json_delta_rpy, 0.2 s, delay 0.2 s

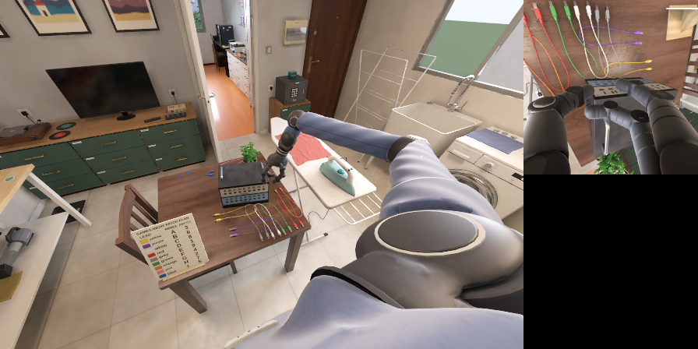R 712 -471 1007, 9 36 -93, 37 85 37, 13, tips 0 -40 176, 15 17 179, -15 -26 142. Base. Camera 125 -55 1732, 61 -39 -69, -54 -84 0

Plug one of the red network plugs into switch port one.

{"arm": {"position": {"x": -28.3, "y": -18.4, "z": -30.6}, "rotation": {"roll": 0.0, "pitch": 10.3, "yaw": -2.6}, "grip": 0.04, "thumb": {"thumb_x": 0.0, "thumb_y": 3.1, "thumb_z": -1.5}, "middle": {"middle_x": 0.0, "middle_y": 0.0, "middle_z": -3.7}}}
